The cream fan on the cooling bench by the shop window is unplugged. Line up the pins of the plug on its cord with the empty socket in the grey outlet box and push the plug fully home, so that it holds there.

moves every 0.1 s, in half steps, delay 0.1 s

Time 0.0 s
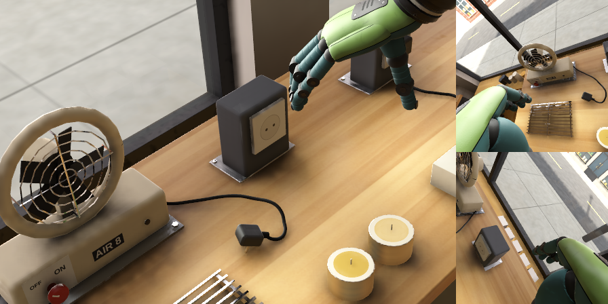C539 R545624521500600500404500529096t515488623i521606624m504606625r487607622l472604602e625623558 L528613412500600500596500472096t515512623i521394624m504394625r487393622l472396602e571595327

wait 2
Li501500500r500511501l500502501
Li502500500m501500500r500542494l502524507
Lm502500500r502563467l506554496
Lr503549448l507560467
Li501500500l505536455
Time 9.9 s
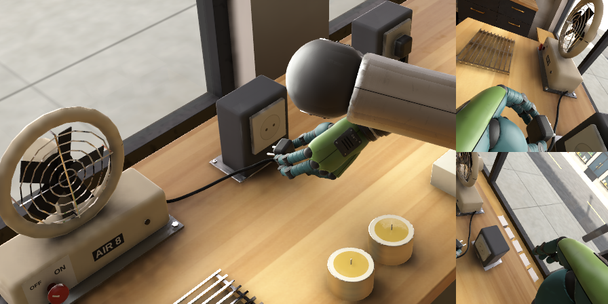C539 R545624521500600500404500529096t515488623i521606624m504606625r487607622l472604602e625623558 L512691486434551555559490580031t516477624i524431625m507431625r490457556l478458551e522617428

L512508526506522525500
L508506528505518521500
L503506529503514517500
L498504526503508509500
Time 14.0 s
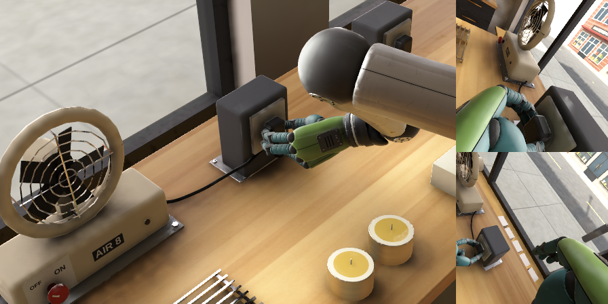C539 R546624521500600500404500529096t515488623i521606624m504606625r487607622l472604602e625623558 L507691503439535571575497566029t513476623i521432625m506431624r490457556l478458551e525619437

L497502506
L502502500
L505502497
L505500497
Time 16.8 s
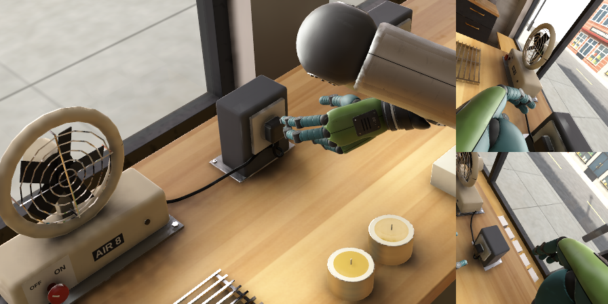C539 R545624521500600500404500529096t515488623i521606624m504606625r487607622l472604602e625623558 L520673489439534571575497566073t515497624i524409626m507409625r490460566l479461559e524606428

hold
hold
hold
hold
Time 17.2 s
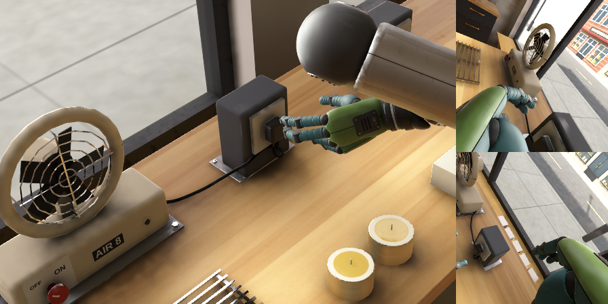C539 R545624521500600500404500529096t515488623i521606624m504606625r487607622l472604602e625623558 L520673489439534571575497566073t515497624i524409626m507409625r490460566l479461559e524606428

hold
hold
hold
hold
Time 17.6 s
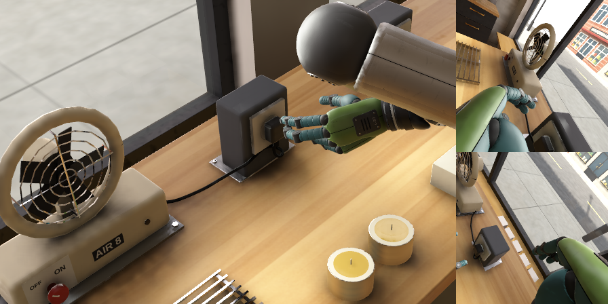C539 R545624521500600500404500529096t515488623i521606624m504606625r487607622l472604602e625623558 L520673489439534571575497566073t515497624i524409626m507409625r490460566l479461559e524606428

done
